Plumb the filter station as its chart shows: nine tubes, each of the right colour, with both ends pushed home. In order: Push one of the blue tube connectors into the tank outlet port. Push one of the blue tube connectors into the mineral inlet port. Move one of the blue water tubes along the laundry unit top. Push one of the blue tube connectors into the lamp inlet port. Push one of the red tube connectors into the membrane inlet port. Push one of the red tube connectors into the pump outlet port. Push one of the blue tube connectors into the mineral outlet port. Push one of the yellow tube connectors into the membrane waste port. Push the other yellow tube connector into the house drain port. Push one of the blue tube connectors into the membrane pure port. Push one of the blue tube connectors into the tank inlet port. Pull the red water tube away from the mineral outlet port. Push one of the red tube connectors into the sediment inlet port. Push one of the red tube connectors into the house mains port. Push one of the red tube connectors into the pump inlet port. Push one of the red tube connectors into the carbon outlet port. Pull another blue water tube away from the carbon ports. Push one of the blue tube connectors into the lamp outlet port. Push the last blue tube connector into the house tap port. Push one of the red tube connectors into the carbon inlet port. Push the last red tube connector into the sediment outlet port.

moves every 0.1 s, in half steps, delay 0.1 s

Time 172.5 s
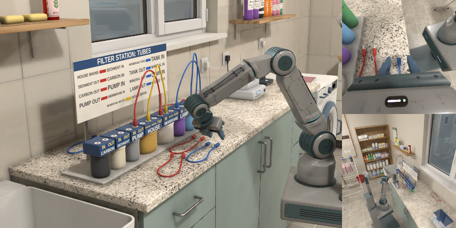C515 R544644690539570559584500445044e599567676

hold
hold
R498510501509502495479
R497520499515502489500
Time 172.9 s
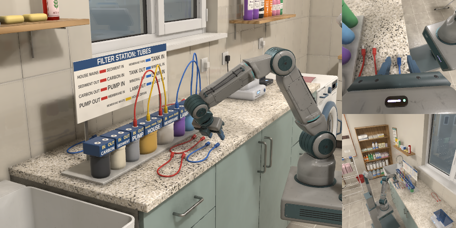C515 R544644690539570559584500445044e599567676

R497528499511502491500
R501526502505500497500
R502522503
R500518500
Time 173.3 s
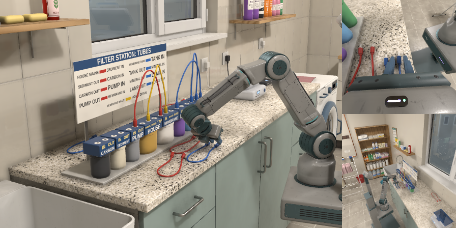C515 R544649691543564564583500444023e593570673

R500512500
hold
hold
R500500500500500500476
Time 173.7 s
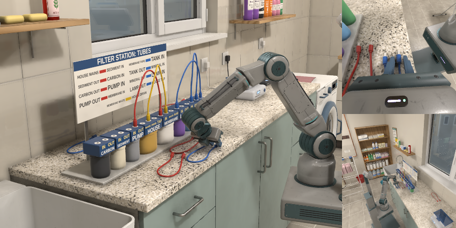C515 R544651691543564564583500444023e592571673

hold
hold
hold
hold
hold
